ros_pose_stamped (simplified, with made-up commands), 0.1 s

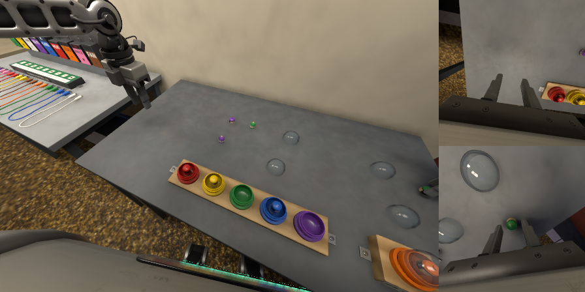R 393 -563 31, 0 0 -100, 71 -71 0, 40. L 469 330 157, 0 0 -100, -30 -95 0, 40. Base. Head 10 51. Camera 115 13 430, 62 11 -77, 18 -98 0
right_pose: {position: {x: 0.3932, y: -0.5631, z: 0.0311}, orientation: {x: -0.923, y: -0.384, z: 0.002, w: 0.001}}
right_gripper: {position: 0.0402}
left_pose: {position: {x: 0.4695, y: 0.3301, z: 0.1571}, orientation: {x: -0.989, y: 0.151, z: 0.002, w: 0.001}}
left_gripper: {position: 0.0396}
base: {forward: 0.0000, left: 0.0000, turn_left: 0.000}
head: {pan: 0.176, tilt: 0.885}

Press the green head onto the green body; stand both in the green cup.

right_pose: {position: {x: 0.3932, y: -0.5631, z: 0.0201}, orientation: {x: -0.923, y: -0.384, z: 0.001, w: 0.001}}
left_pose: {position: {x: 0.4695, y: 0.3302, z: 0.1569}, orientation: {x: -0.989, y: 0.151, z: 0.002, w: 0.001}}
base: {forward: 0.0000, left: -0.0001, turn_left: 0.000}
head: {pan: 0.173, tilt: 0.883}
